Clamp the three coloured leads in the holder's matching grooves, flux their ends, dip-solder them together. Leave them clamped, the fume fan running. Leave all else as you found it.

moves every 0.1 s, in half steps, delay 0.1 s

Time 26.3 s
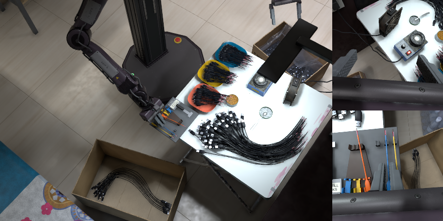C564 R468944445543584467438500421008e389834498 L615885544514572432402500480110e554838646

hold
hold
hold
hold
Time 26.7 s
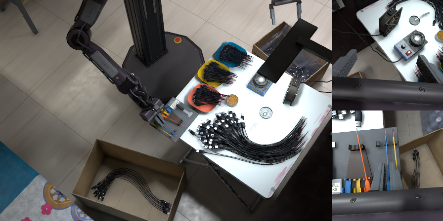C564 R468944445543584466438500421008e389834498 L615885544514572432402500480110e554838646

hold
hold
hold
hold
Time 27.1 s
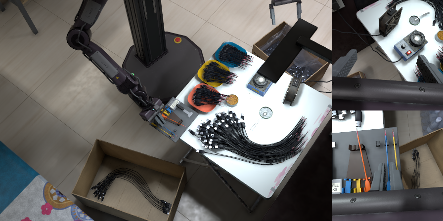C564 R468944445543584466438500421008e389834498 L615885544514572432402500480110e554838646

hold
hold
hold
hold
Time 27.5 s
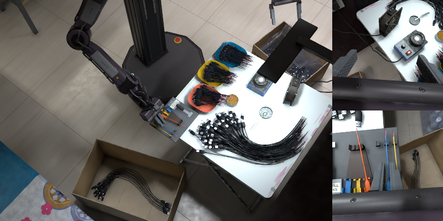C564 R468944445543584466438500421008e389834498 L615885544514572432402500480110e554838646

hold
hold
hold
hold
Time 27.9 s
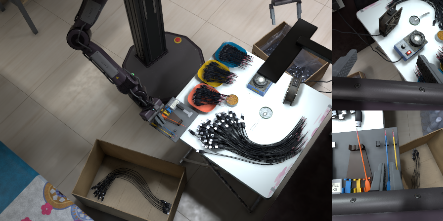C564 R468944445543584466438500421008e389834498 L615885544514572432402500480110e554838646

hold
R499512502
R499524502
R499526504
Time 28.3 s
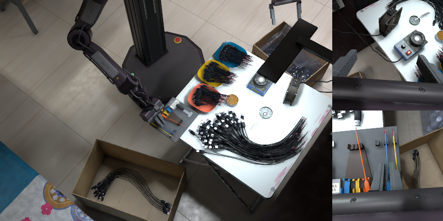C564 R468947445543584467438500421008e391836498 L614885544514572432402500480110e554838646

R499518502
R499510502
hold
hold
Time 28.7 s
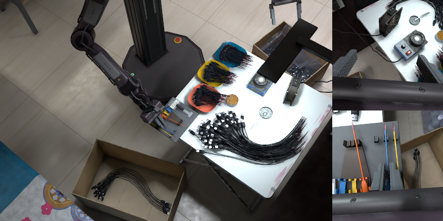C564 R468950446543584466438500421008e393838499 L615885544514572432402500480110e554838646

R500498500500500500492
hold
hold
hold
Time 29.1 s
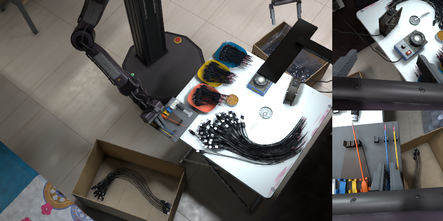C564 R468949445543584467438500421005e393838498 L615885544514572432402500480110e554838646

R499498502
hold
R499496502
R500480503
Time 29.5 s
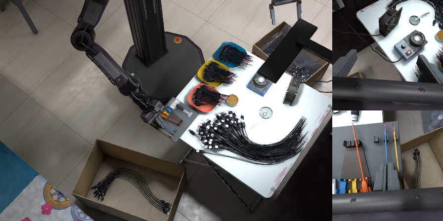C564 R468949446543584467438500421001e393837498 L615885544514572432402500480110e554838646

R504466508498502499500e482490504
R522472527498508499500
R541488551500514500500
R552496557500516500500
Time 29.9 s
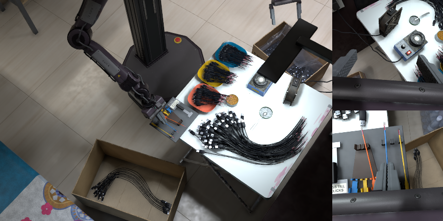C564 R473944451541584464434500425001e390837501 L614885544514572432402500480110e554838646

R547498553500514500500
R535500540500510500500
R523500526500506500500
R511500512
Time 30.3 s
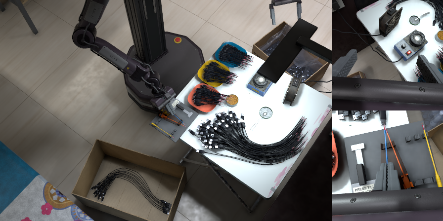C564 R481944460538584461428500431001e393842505 L615885544514572432402500480110e554838646

hold
R497498500
R497498500
hold
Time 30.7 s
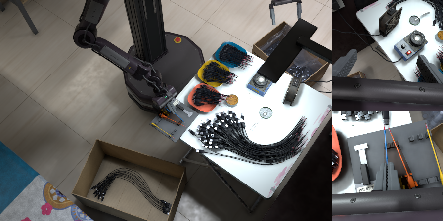C564 R482944461538584461428500431001e393842505 L615885544514572432402500480110e554838646

hold
hold
hold
hold
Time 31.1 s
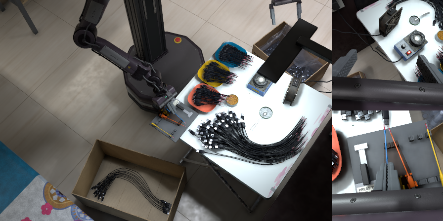C564 R481944461538584461428500431001e393842505 L615885544514572432402500480110e554838646

hold
hold
hold
hold
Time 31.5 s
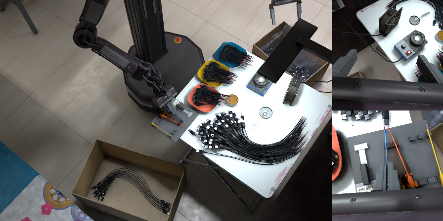C564 R482944461538584461428500431001e393842505 L615885544514572432402500480110e554838646

hold
hold
hold
hold
